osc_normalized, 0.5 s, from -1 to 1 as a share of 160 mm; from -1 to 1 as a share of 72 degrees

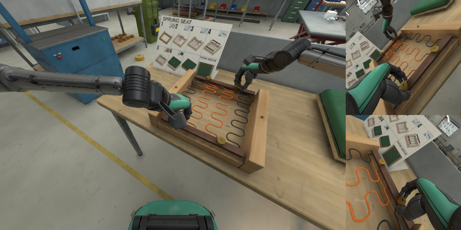R 634 -319 82, 3 -1 -100, 100 6 3, 28, tips 15 25 124, 24 68 125, 6 68 125, -10 40 63, -22 39 56. L 422 -22 83, 1 -2 -100, -66 75 -3, 28, tips 16 -25 125, 24 -68 125, 6 -68 126, -10 -40 63, -22 -40 56. Base. Head 0 38. Camera 176 0 414, 64 0 -77, 0 -100 0

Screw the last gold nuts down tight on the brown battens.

[0.009, -0.011, 0.002, 0.004, 0.003, 0.655, 0.42, 0.000, 0.000, 0.000, 0.000, 0.000, 0.000, 0.000, 0.000, 0.000, 0.001, -0.002, 0.009, -0.004, 0.002, 0.011, 0.005, -0.006, 0.005, 0.004, 0.001, 0.656, 0.43, 0.000, 0.000, 0.000, 0.000, 0.000, 0.000, 0.000, 0.000, 0.000, 0.000, 0.000, 0.000, 0.004, 0.003, 0.007, 0.000, 0.000, 0.000, 0.000, 0.000]
